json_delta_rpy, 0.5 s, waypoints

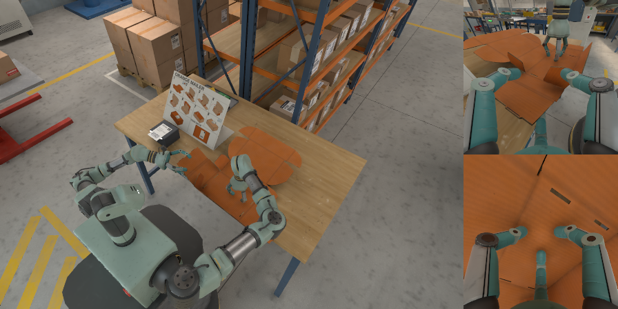R 536 -51 816, 1 0 -100, -100 2 -1, 50, tips 0 -34 146, 29 17 145, -27 16 145. L 459 224 894, 49 -85 -21, -70 -52 49, 75, tips 0 45 147, 39 -23 146, -41 -23 147. Base. Camera -48 -450 1952, 51 39 -76, 62 -78 1

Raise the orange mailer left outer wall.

{"right": {"position": {"x": -1.2, "y": -1.0, "z": -9.6}, "rotation": {"roll": 0.1, "pitch": 0.6, "yaw": -0.4}, "grip": 0.37, "thumb": {"thumb_x": 0.0, "thumb_y": -2.0, "thumb_z": 0.5}, "index": {"index_x": 0.9, "index_y": 0.6, "index_z": 1.0}, "middle": {"middle_x": -2.0, "middle_y": 0.5, "middle_z": 1.0}}, "left": {"position": {"x": 22.4, "y": -86.8, "z": 61.3}, "rotation": {"roll": 0.0, "pitch": 0.3, "yaw": -10.8}, "grip": 0.51, "index": {"index_x": 0.3, "index_y": 0.5, "index_z": 0.3}, "middle": {"middle_x": 4.7, "middle_y": 0.6, "middle_z": 0.1}}, "base": {"forward": 0.2, "left": -0.1, "turn_left": 0.0}}
